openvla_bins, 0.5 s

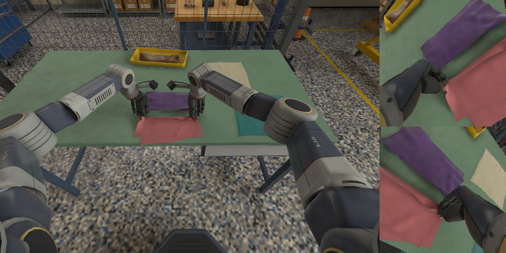R 14 -55 773, 1 85 53, -8 -53 85, 0, tips 17 43 123, 22 49 125, 5 49 126, -12 47 122, -28 49 110. L -208 -54 770, 1 84 54, -5 54 -84, 0, tips 15 -48 122, 23 -51 126, 3 -46 125, -13 -47 121, -28 -49 110. Base. Head 0 52. Camera 1455, 0 -61 -79

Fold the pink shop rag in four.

128 125 134 125 128 128 0 128 128 128 128 128 128 128 128 128 128 128 128 128 128 128 128 124 134 125 129 128 0 128 128 128 128 128 128 128 128 128 128 128 128 128 128 128 128 128 128 128 128
